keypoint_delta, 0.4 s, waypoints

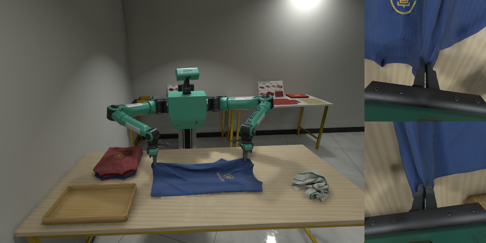R -203 700 1110, 0 100 0, 2 0 -100, 4. L 396 699 1132, 1 100 0, -3 0 100, 4. Base. Camera 797, -1 35 94, 100 3 0

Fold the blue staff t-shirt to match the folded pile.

R501454455500500494500500503 L501453454500501495500501504 B500500500
